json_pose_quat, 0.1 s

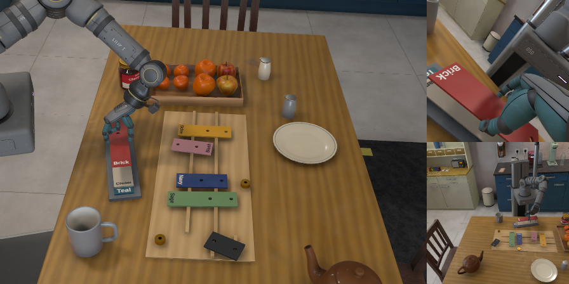R 394 -67 81, -1 -14 -99, -100 6 0, 31, tips 12 9 105, 12 68 105, 5 38 53. Base. Camera 308 -1205 1027, 23 73 -64, 96 -26 5
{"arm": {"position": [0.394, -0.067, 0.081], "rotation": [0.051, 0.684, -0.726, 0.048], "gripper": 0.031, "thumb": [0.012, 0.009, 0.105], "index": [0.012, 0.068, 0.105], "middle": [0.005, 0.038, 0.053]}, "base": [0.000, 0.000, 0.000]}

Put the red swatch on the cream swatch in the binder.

{"arm": {"position": [0.396, -0.068, 0.080], "rotation": [0.054, 0.684, -0.725, 0.053], "gripper": 0.016, "thumb": [0.014, 0.033, 0.100], "index": [0.015, 0.045, 0.100]}}
